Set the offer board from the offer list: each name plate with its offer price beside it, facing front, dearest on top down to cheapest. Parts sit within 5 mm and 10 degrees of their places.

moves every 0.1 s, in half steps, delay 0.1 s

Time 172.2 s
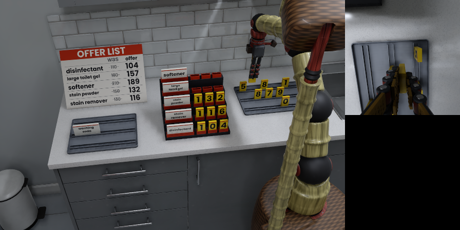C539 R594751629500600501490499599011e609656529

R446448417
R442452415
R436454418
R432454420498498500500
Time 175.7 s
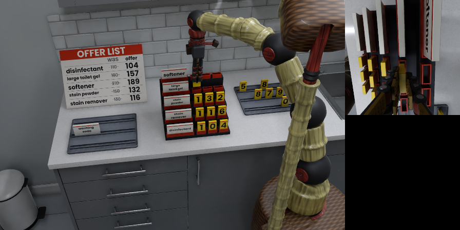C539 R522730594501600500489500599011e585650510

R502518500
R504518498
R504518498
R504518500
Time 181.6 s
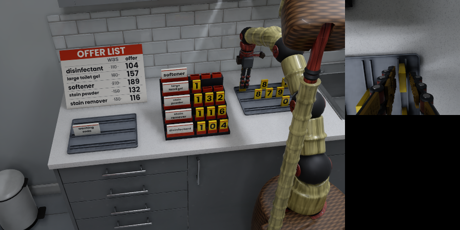C539 R587774642500600500490500599026e604670544

hold
R500496496500500500474
hold
hold
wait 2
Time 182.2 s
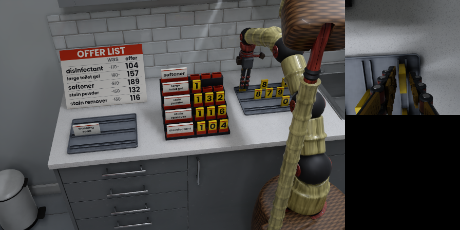C539 R587775642500600500490500599023e604670544

hold
hold
hold
hold
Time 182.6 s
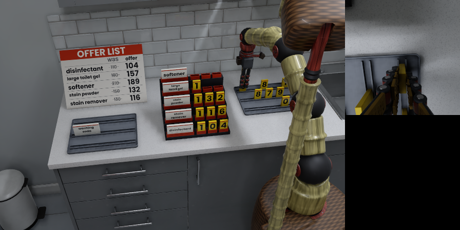C539 R587775642500600500490500599012e604670544

R500486498
R500474498
R499450494
R499434486
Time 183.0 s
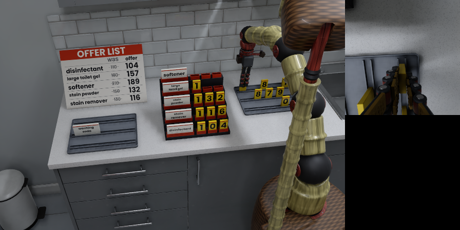C539 R587772642500600500490500599011e604670544

R497418464
R492414440
R487416423
R482422415
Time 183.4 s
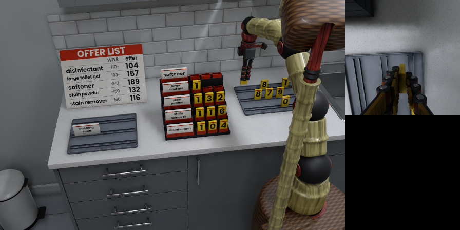C539 R586755634500600501490499599011e605661535

R476432412
R469440408
R459444409
R450446412
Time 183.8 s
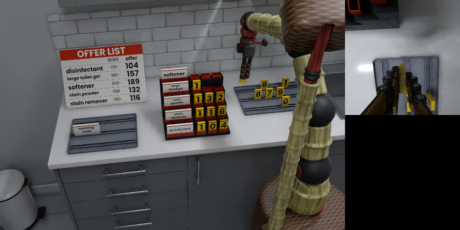C539 R580742616500600501490499599011e606650517

R440446421498498500500
R431446430
R420446443
R412448456
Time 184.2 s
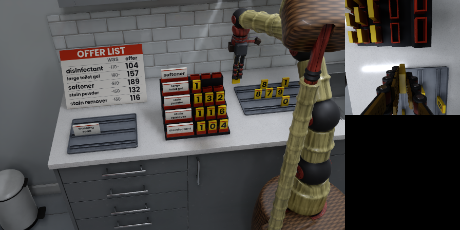C539 R567731600501600501489499599011e604644503

R405456469
R404466479
R409484490
R422500499
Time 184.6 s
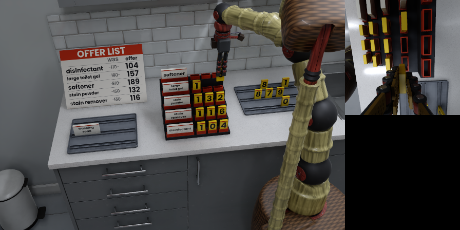C539 R546723594501600501489499599011e599643502

R444518503
R464524503
R482522502
R496514498
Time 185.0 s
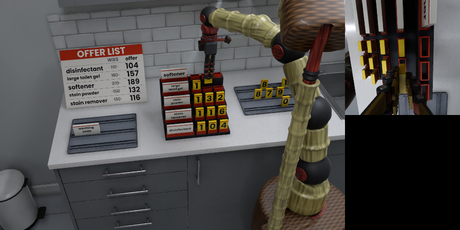C539 R535727595501600500489500599011e592646506

R502506498
hold
R502496500
hold
hold
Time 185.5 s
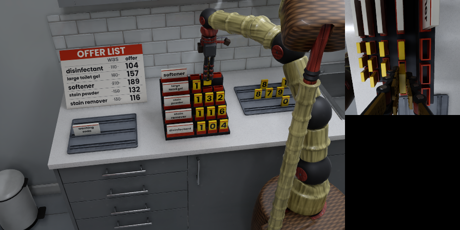C539 R534729595500600501489499599011e592647507

hold
R506496499
hold
R506498499
hold
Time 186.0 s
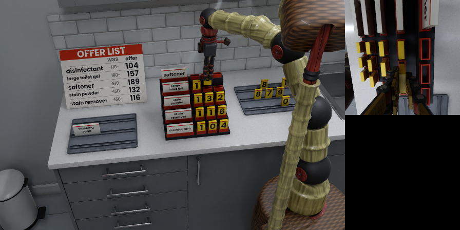C539 R534728595500600501489499599011e592647507

R504496500
hold
R504500500
R504510498
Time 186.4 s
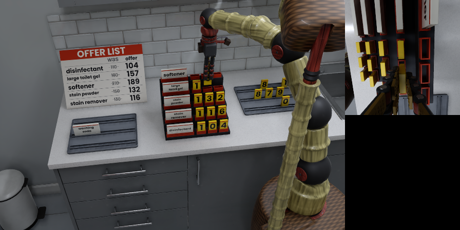C539 R535728595501600501489499599011e592647507

R504518498
R502518498
R502518498
R504520498
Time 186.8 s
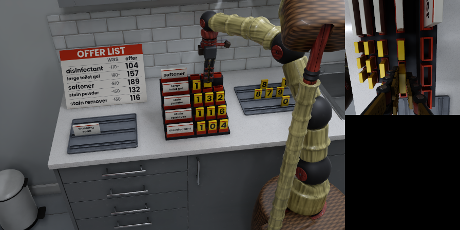C539 R535732595501600501489500599011e591647507

R504520500
R504516500
R502512500
hold
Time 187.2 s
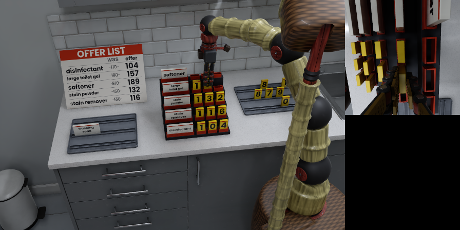C539 R535737595501600500489500599011e591648508

hold
R504498498500500500515
hold
hold
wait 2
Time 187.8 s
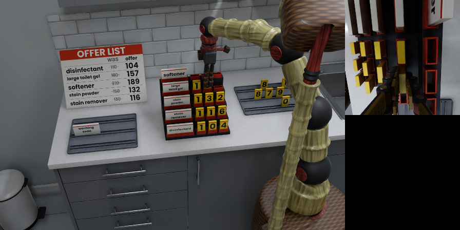C539 R535738595501600500489500599011e591648508

hold
hold
hold
R502494500
R502486500
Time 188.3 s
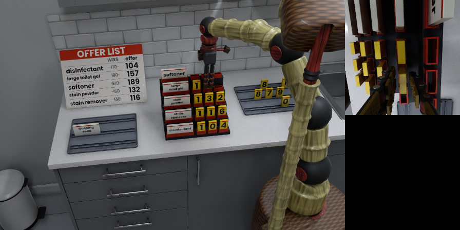C539 R535738595501600500489500599026e591648508

R504476500
R506456497
R508438499
R528430503
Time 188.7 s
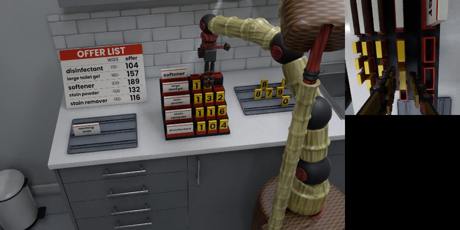C539 R535733595501600500489500599026e591647507

R555436511
R584458522
R599488529
R601518533
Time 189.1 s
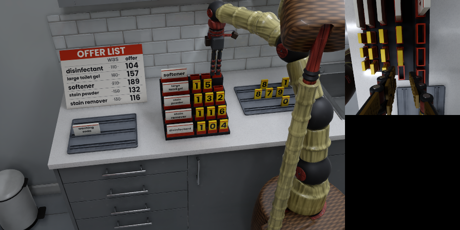C539 R545721598500600501489499599026e596645505

R597532533
R595542533
R593546534
R593548534
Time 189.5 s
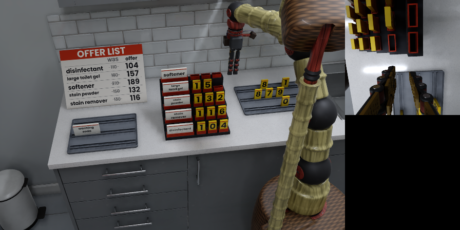C539 R565727605500600500489500599026e603645507

R593548534
R594544536
R594540536
R594538536
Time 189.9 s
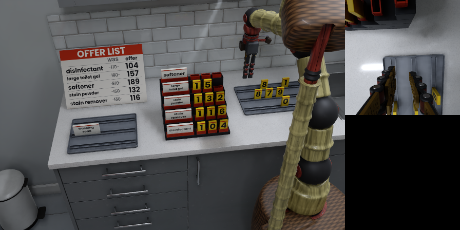C539 R585738612500600499489500599026e608647512

R594540536
R589544534
R583548532
R571550528
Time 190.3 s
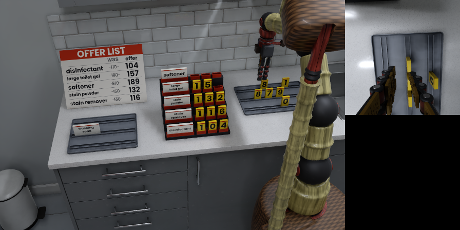C539 R605747620499600499489501599026e614650519

R554550521
R535546513
R521540506
R508528501
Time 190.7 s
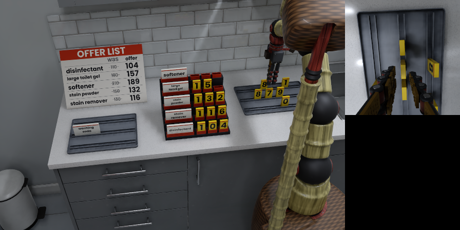C539 R617758625499600499489501599026e618655526

R502516498
R500506498
R500500496
hold
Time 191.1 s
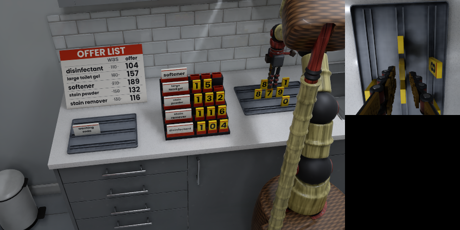C539 R618763626500600500489500599026e618656527

hold
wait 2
R498496496
R496496496
R496496496
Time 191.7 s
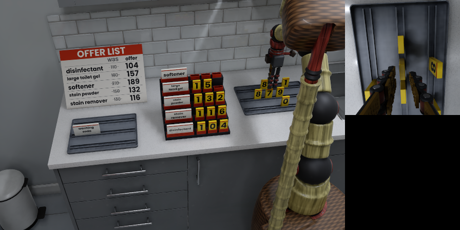C539 R618763626500600500489500599026e618656527

hold
hold
R500504496
R498514496
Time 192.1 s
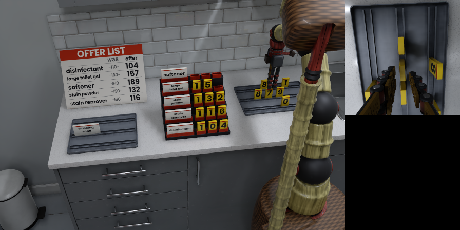C539 R618763626500600500489500599026e618656527

R498528498
R498536498
R500536498
R500528498
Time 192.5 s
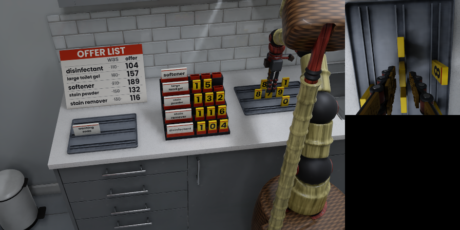C539 R617770626500600500489500599026e618658529

R500518496
R500510496
R498502496
hold
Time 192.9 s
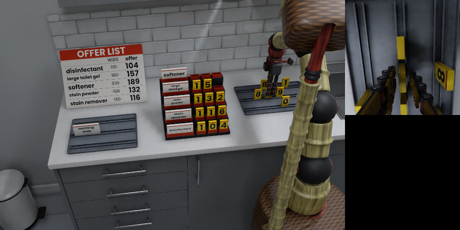C539 R618775626500600500489500599026e618659531

R500496498500500500474
R500496498
hold
hold
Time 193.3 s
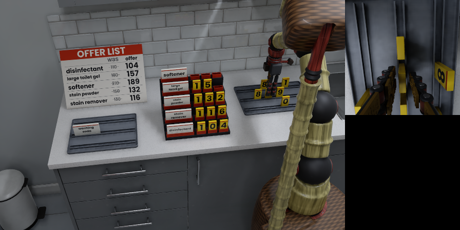C539 R617775626500600500489500599026e618659531

hold
hold
hold
hold
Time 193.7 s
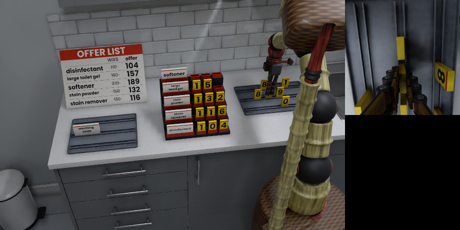C539 R617775626500600500489500599012e618659531

hold
hold
R500494496
R500486496
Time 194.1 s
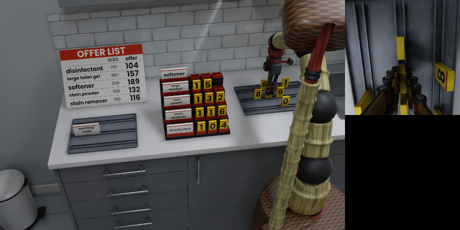C539 R617775626500600500489500599011e618659531

R500474498
R498454498
R495436494
R485416491
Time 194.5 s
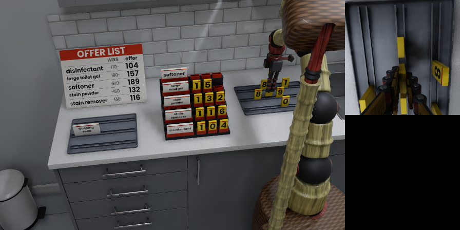C539 R617768626500600500489500599011e618658529

R472404484
R450408477500500500500
R429422468
R416438464
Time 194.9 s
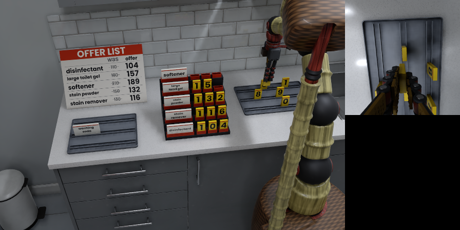C539 R610750622500600501489499599011e616652522

R410448460
R408454458
R408456456
R408458456
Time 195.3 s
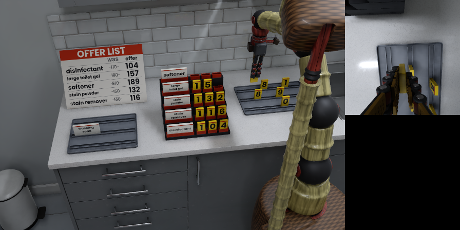C539 R591740614501600501489499599011e610647514

R408456458
R410448460
R414444462
R416446462
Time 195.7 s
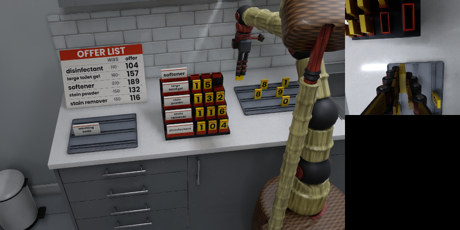C539 R571730606501600501489499599011e605645508

R418456461
R422474465
R431496470
R450514479
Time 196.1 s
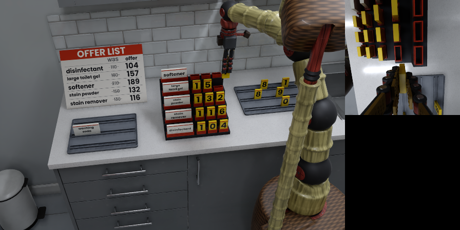C539 R554723599501600501489499599011e600644504

R468522485
R487520491
R498514496
R502506498
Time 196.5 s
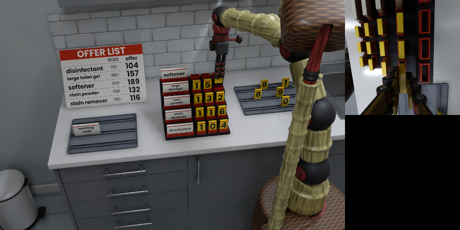C539 R547728596501600500489500599011e597645504

hold
hold
hold
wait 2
R506496501
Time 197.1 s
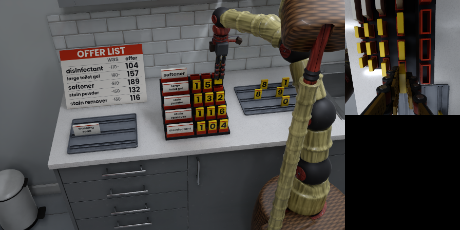C539 R547728596501600500489500599011e597645504

R508496501
hold
hold
hold
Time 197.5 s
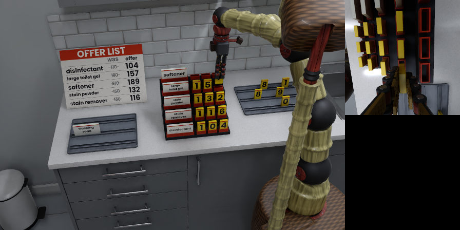C539 R548728597500600500489500599011e598645504

R502508498500498500500
R502518498
R502522498
R504518498
R504518498
